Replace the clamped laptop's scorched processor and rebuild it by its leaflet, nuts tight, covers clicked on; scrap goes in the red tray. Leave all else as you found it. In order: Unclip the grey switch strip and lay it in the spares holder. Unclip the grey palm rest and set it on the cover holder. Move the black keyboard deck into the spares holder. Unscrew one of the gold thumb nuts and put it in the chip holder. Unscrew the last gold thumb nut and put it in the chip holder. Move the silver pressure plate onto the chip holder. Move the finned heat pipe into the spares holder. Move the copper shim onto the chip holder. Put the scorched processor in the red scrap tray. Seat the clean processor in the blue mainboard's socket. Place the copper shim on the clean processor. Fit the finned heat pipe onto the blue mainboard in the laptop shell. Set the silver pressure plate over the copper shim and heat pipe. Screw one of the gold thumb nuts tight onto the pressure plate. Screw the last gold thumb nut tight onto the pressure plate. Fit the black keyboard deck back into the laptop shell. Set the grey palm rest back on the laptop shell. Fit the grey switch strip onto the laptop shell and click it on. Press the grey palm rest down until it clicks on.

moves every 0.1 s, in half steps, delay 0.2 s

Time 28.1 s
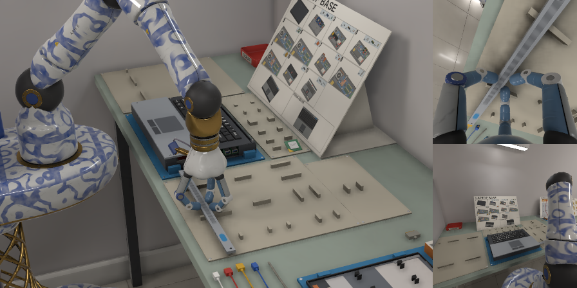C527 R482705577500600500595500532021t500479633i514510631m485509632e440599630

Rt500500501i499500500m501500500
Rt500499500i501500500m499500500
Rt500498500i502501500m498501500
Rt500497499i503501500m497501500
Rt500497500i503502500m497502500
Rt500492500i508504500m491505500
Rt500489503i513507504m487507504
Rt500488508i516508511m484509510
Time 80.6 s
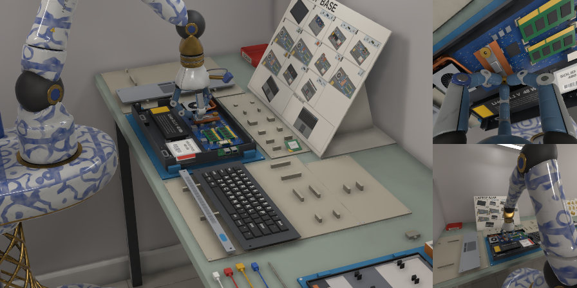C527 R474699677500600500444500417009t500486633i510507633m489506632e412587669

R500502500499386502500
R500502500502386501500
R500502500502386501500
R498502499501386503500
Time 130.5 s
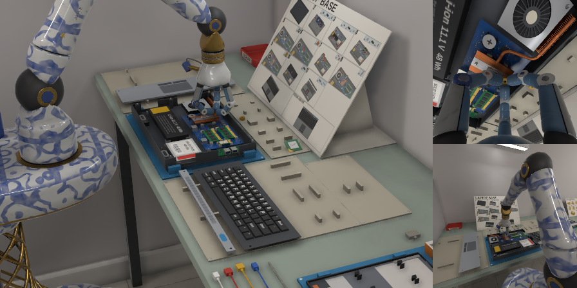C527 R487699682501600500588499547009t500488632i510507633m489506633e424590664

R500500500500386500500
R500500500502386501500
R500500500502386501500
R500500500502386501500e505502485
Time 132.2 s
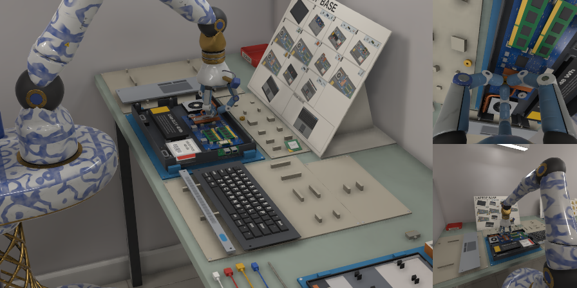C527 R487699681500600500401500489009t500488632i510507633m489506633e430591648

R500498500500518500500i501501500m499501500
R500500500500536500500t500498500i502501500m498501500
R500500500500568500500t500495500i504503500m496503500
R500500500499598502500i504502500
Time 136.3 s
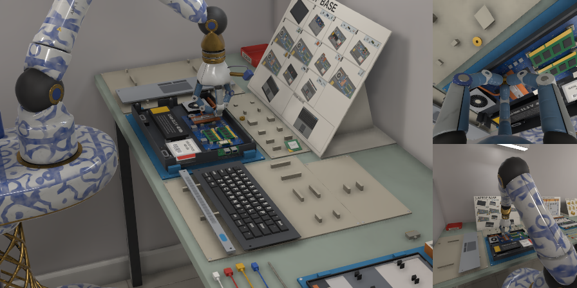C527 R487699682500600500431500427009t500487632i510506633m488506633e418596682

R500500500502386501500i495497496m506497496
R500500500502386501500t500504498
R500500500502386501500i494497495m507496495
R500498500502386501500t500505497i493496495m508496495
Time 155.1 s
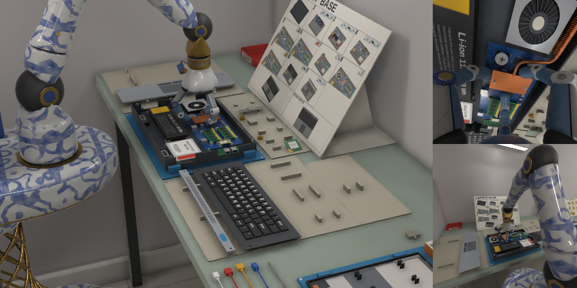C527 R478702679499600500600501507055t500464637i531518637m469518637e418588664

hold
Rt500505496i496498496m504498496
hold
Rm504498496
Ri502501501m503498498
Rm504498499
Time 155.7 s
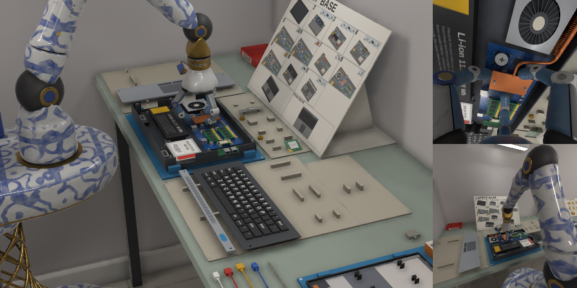C527 R478702679500600500600500507048t500468634i528516634m472516634e418588664

Rt500502500m502499500
Rm499500500
Rt500499500i498499499m501499499
Rt500501499i494497498m505497498
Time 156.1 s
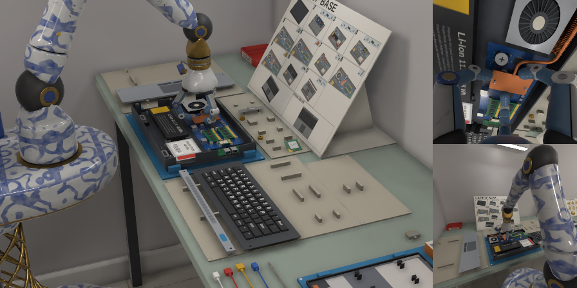C527 R478702679500600500600500507046t500470633i530517635m475515633e418588664

Rt500504498i490495496m509495496
Rt500506498i490495496m510495495
Ri492497497
Rm510494495
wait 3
R499494502
R499486502
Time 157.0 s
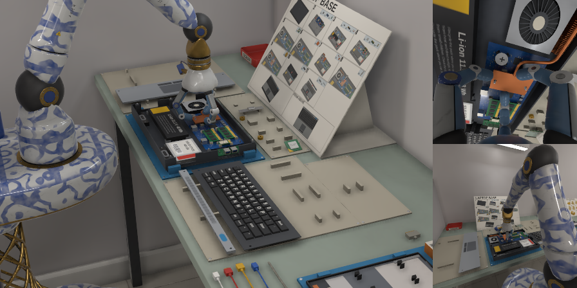C527 R478702679500600500600500507043t500470633i527514633m475514633e418588664

R500470500
R504456497
R514450480
R528450458501500498500
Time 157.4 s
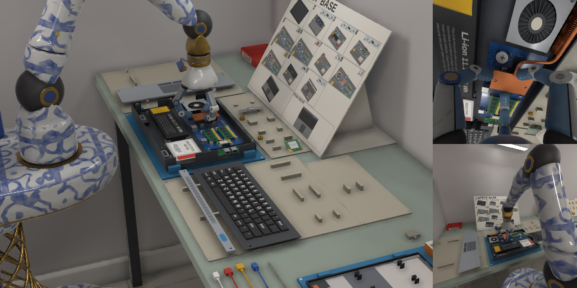C527 R478699679500600500600500507043t500470633i527514634m475514632e417587663

R540468433
R552488419
R556500410
R557500408
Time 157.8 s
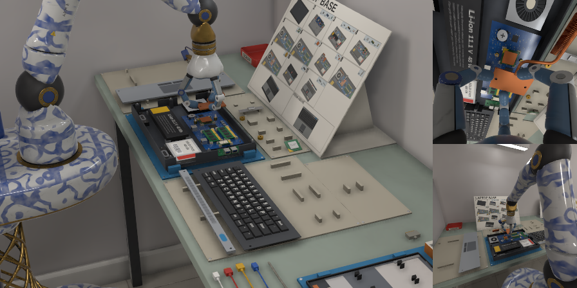C527 R483689671500600501600500507042t500471633i528515635m476512632e415585659

R555500409499500497500
R556502410i490497496m509497496
R554500411
R554500411502500496500
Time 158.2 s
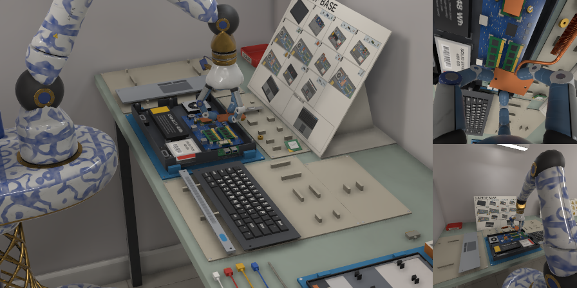C527 R495689652500600501600500507042t500471633i528515635m476512632e424589655

R555500409m509498496
R556502410
R556502412499502497500
R556500410
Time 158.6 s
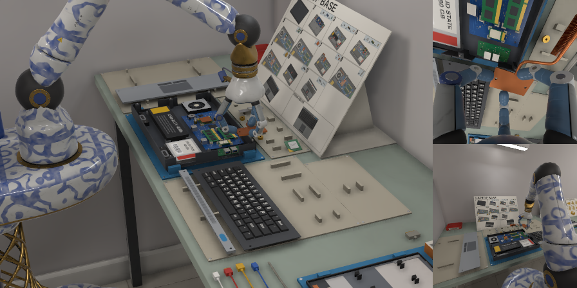C527 R507689632502600501600498507042t500471633i528515635m476512632e435595648

R555500409
R555502409502500496500e550556454
R555502409m509498496
R555504413
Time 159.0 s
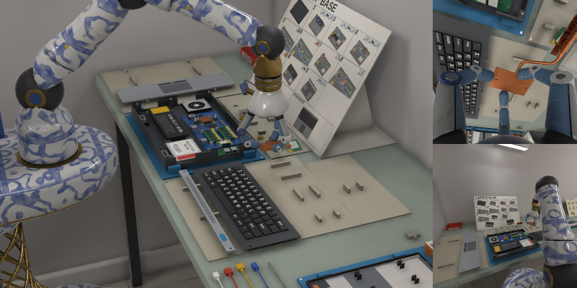C527 R519689613502600501600498506042t500471633i528515635m476512632e446604639

R546520427m509499496
R532536445
R519538471
R507530490
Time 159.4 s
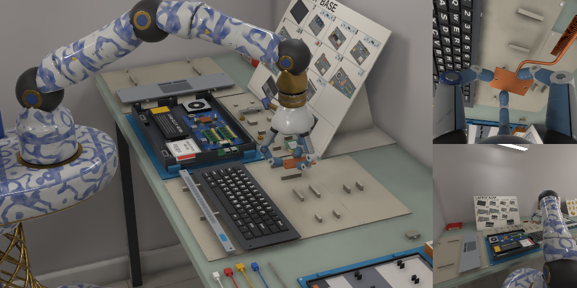C527 R530690596503600501600497507042t500471633i528516635m476512632e456620627

R500516500i490496495
R500506500
R500500500501500498500
hold
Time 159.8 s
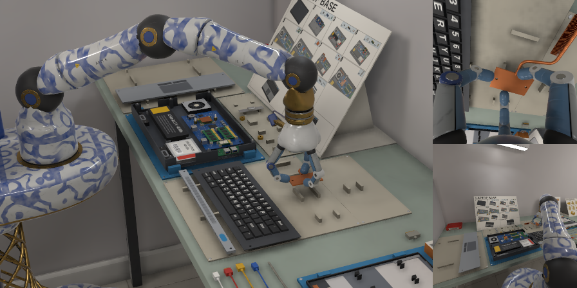C527 R533697591503600501600497507042t500472633i528516635m476512632e459626624

hold
Rm509499497
hold
Ri490495495
R500500500t500503498
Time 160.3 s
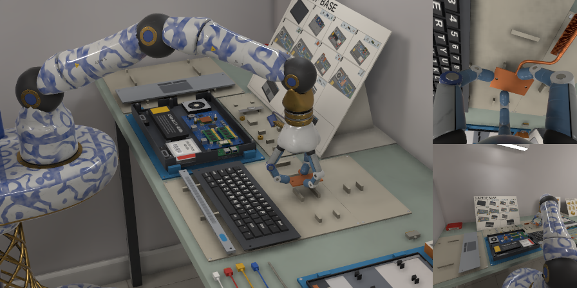C527 R533698591504600501600496507042t500472633i528516635m476513632e459625624

R503508499502498501500
R504518496504494502500
R506524492505490503500
R506524492505490503500m509499497
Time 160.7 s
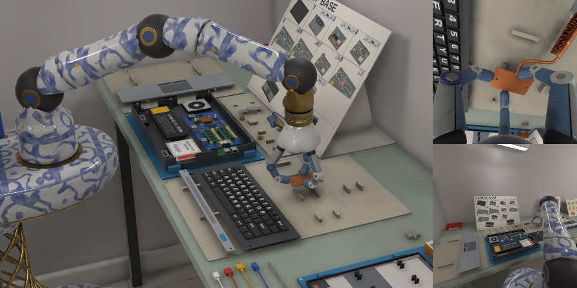C527 R533698591503600502600497507042t500472633i528515635m477513632e459626624

R504520496i489496495
R504516497
hold
hold
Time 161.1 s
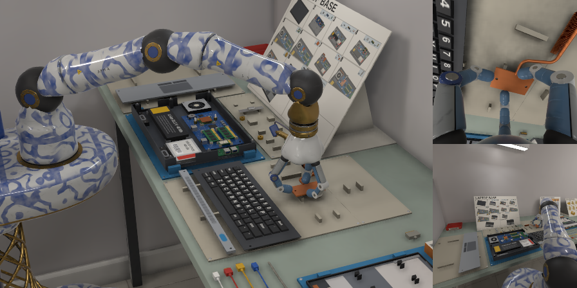C527 R535703589501600505599498513042t500472632i529515635m477513632e461633620

R500502500t500502499i492497497m507499497
Rt500501500i497499499m502500499
Rt500499500i500500501m499500500
Rt500498500i501501502m499501500
Rt500497500i502501503m498501500
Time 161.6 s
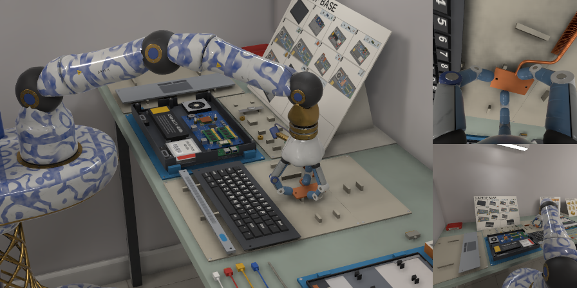C527 R535704589501600505599498513042t500472632i528515635m477513633e461633620

Rt500497500i503502505m497502500
Rt500496503i506504508m493504504
Rt500495505i506505508m493504506
Ri506506507
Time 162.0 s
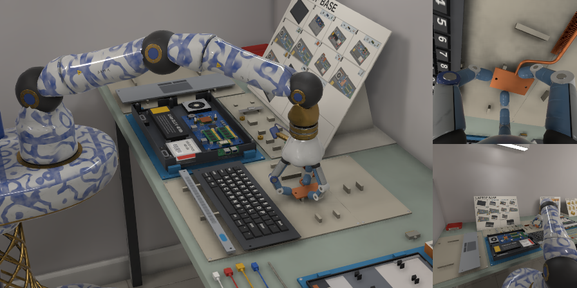C527 R535704589501600505599498513048t500469633i531517637m475514633e461633620

Ri505506504
Ri504506503
Ri503506501
Rt500499501i503506501
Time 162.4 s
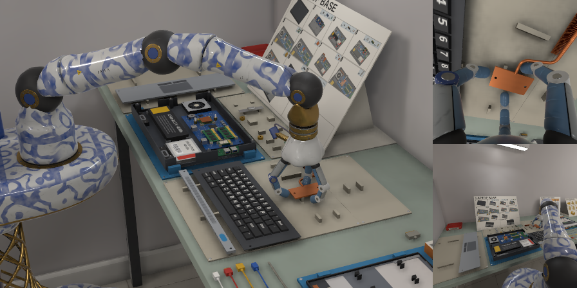C527 R535704589501600505599498513060t500464638i536519645m468518638e461633620

R502498501i502506500
R502490501i502506500
R500486500i500504499
R500486500i499501499
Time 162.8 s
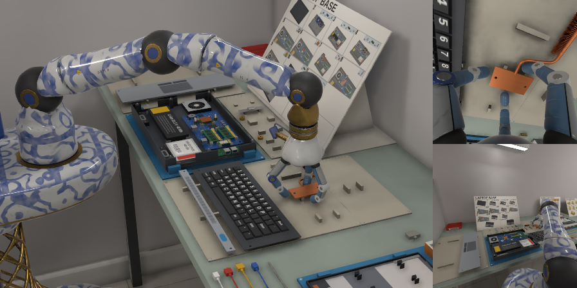C527 R535704589501600505599498513063t500463639i539522646m468518638e461633620

R500492500i497496497
Ri496495496
Ri495495495
Ri496497495
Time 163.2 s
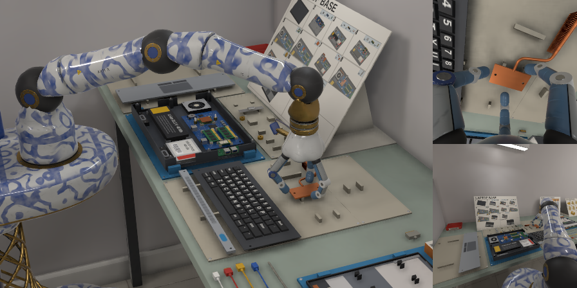C527 R535701589501600505599498513063t500463639i537524645m468518638e461633620

R500496500i498498498m503499497
R499476502502498501500t500505495i496497494m505498494
R495458511500494500500t500504496i496497494m504498495
R478460540500478500500t500503496i496498495m504498497
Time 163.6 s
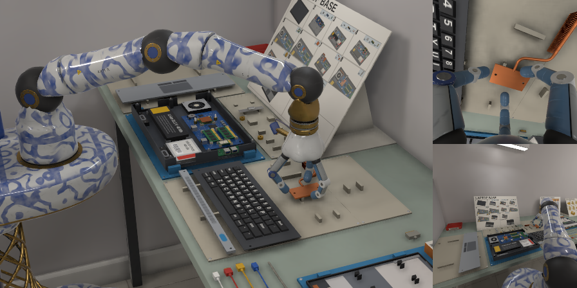C527 R535701589501600505599498513058t500463639i532519639m468518638e461633620

R459474573498460499500t500501498i496498498m503498499
R445486591498450499500t500501498
R443492597498448499500t500502499
R443496597499446502500t500503500
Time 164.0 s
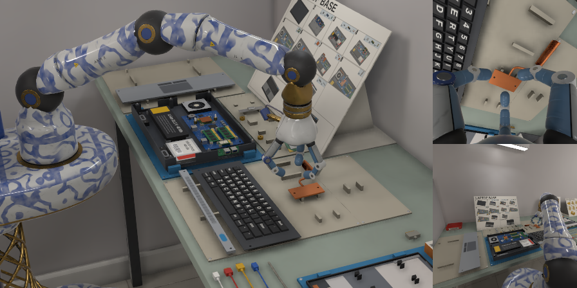C527 R530694597501600505596498529047t500467634i527516633m474515633e456620626

R444498597499446502500t500501501i497498499m503498499
R445498596497446501500t500506498i490494495m510494495
R443498597497446501500t500502500i499499500m501500500
R443496597500448500500i503502501m497502501
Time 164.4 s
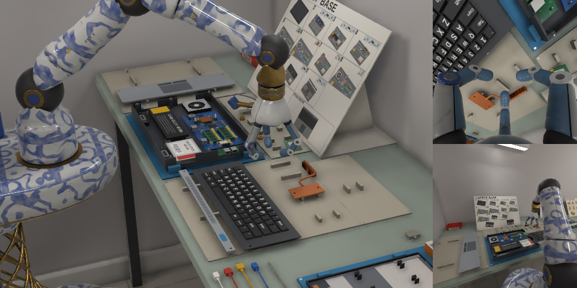C527 R518694618500600504577497564042t500470633i525514633m476514632e445604637

R445498596500448500500
R445498596499448502500t500499500
R443498597499448502500
R443498597500446500500e461476529
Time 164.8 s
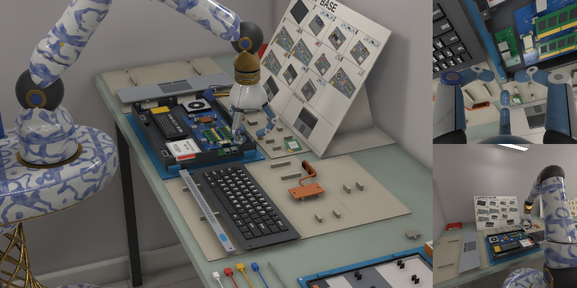C527 R505694638500600502546498589039t500472633i523514632m477514632e434594644

R443498595500446500500
R443498595500448500500
R444500593500450500500
R449502588500452500500
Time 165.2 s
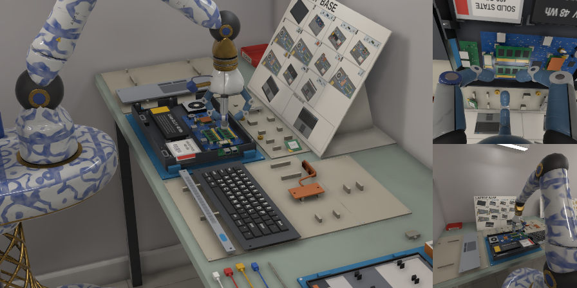C527 R493693659500600501508499600041t500471633i524514632m476514632e425589650

R455508576499458502500
R472518546499474502500
R488526519500490500500
R497518505502498501500
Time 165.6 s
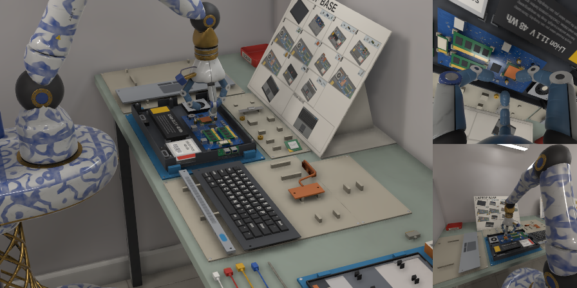C527 R482694678500600500473500596041t500471633i524514632m476514632e420586654

hold
hold
hold
hold
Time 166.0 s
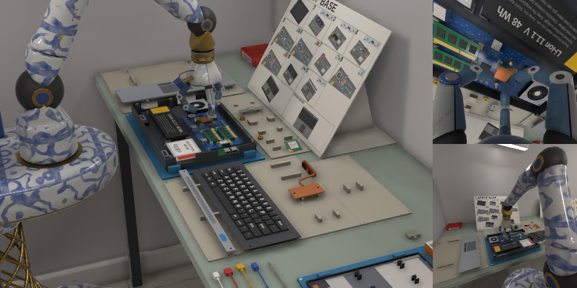C527 R480698680500600500468500595041t500471633i524514632m476514632e421587655

R500510500
R500522500
R500522500
R500516500
R498510499
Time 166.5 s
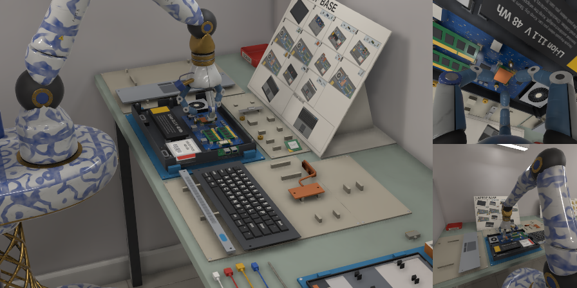C527 R480700680500600500468500595041t500471633i524514632m476514632e423588656

hold
hold
Rt500504500i498499501m502499501
Rt500506500i496497501m504498501
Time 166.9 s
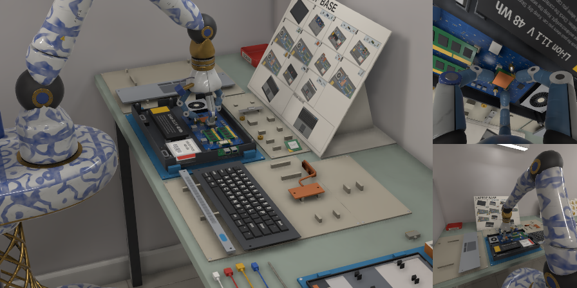C527 R480703680500600500468500595041t500471633i524514632m476514632e424589656

Rt500506500i496497500
Ri495497500m504497500
Rt500503500i495497500m504497500
Ri495497500m504497500
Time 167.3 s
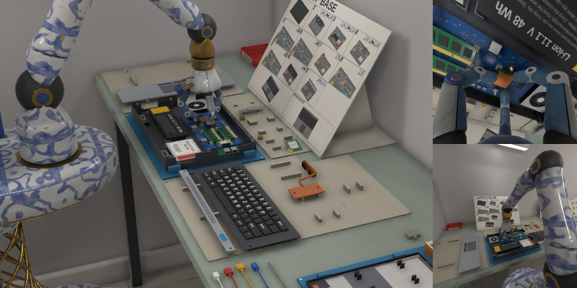C527 R480702680500600500468500595031t500477633i521512633m479512633e424589656

Rt500498500i499500500m501500500
Rt500500498i497499497m503499497
Rt500502498i495498497m505498497
Ri495498497
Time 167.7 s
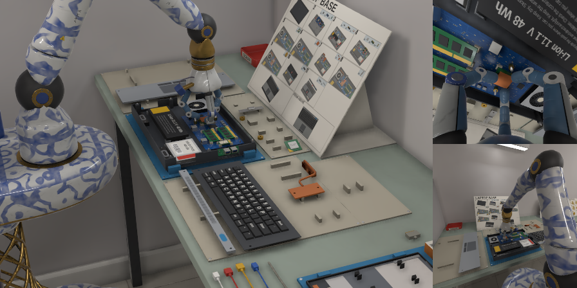C527 R480702680500600500468500595028t500478633i519510633m481511633e424589656

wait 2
R500492500
R500484500
R501470498
R504460500500502500500
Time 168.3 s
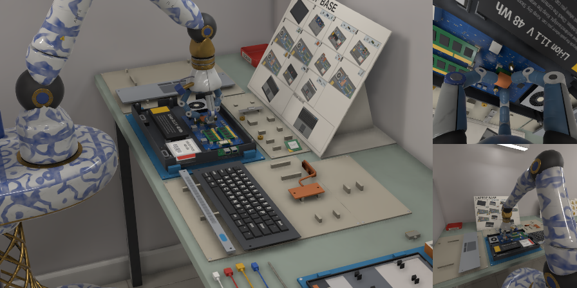C527 R480701680500600500468500595027t500478632i518510632m481510632e423588656

R521464502500514500500
R538478504500528500500
R550492503500534500500
R552498504500536500500
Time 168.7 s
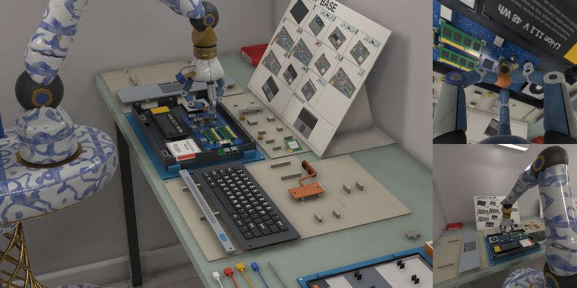C527 R483694680500600500475500597027t500478632i518510632m481510632e421587655

R552500504500536500500
R552500504498536499500
R549500505498538499500
R549502505501538498500
